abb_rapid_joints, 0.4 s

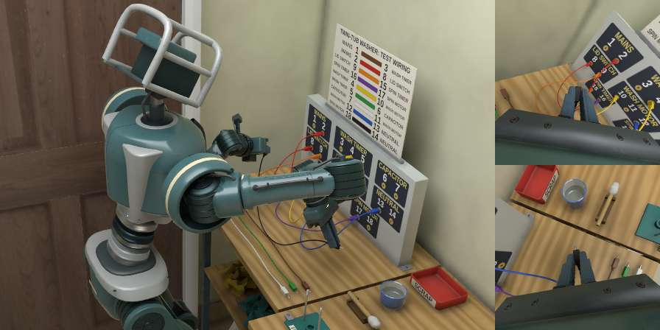R joints 106 32 -124 113 -107 85 -39, 448 -217 111, 24 -43 -87, -86 -51 1, 11. L joints 13 5 -29 132 -37 -97 58, 465 190 193, 81 35 -47, 53 -77 34, 11. Torso joints 395. Base. Camera -505 -1315 1149, 45 74 -49, 87 -49 5
T_ROB_R: MoveAbsJ [105.8,32.3,-123.7,113.1,-106.7,84.5,-38.6], vmax, fine, tool0;
T_ROB_R: g_MoveTo 10.8;
T_ROB_L: MoveAbsJ [12.9,5.1,-29.3,132.5,-36.7,-96.7,58.1], vmax, fine, tool0;
T_ROB_L: g_MoveTo 10.7;
Set_torso [394.6];
Set_base [0.0,0.0,0.0];

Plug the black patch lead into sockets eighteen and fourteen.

T_ROB_R: MoveAbsJ [107.7,34.3,-124.2,111.8,-110.9,78.5,-54.0], vmax, fine, tool0;
T_ROB_R: g_MoveTo 0.0;
T_ROB_L: MoveAbsJ [18.0,4.6,-37.3,132.1,-32.5,-94.2,50.2], vmax, fine, tool0;
T_ROB_L: g_MoveTo 0.0;
